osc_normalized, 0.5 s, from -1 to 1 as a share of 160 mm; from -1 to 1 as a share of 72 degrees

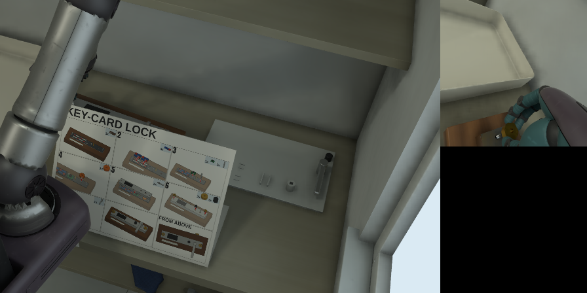R 490 237 917, 0 0 -100, 63 77 0, 16, tips 15 33 124, 24 63 125, 5 63 125, -10 43 56, -22 42 51. Base. Camera -358 -563 1938, 63 26 -73, 46 -88 9

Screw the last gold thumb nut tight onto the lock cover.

[-0.009, -0.004, -0.053, 0.012, 0.005, 0.000, 0.98, 0.000, 0.000, 0.000, 0.000, 0.000, 0.000, 0.000, 0.000, 0.000, 0.000, 0.000, 0.000, 0.000, 0.000, 0.000, 0.000, 0.000, 0.000]
